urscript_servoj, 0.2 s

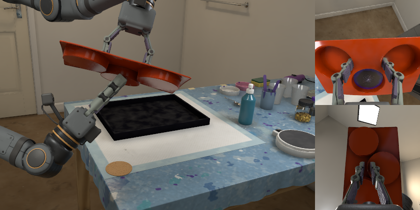R joints 27 -1 51 138 -71 20, 649 -64 311, 45 63 64, -43 78 -46, 16. L joints 72 -15 38 28 -102 -43, 658 -53 346, -1 -54 -84, -90 -35 24, 75. Torso joints 748. Camera 955 -674 531, -30 88 -37, 94 34 5
servoj([0.4782, -0.0187, 0.8981, 2.4088, -1.2467, 0.3505]) # right
rq_move(216) # right
servoj([1.2650, -0.2621, 0.6702, 0.4826, -1.7805, -0.7463]) # left
rq_move(75) # left
set_torso([0.748])

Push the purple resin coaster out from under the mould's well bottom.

servoj([0.4637, -0.0351, 0.9637, 2.3884, -1.2079, 0.3771]) # right
rq_move(217) # right
servoj([1.2591, -0.2640, 0.6746, 0.4820, -1.7792, -0.7444]) # left
rq_move(98) # left
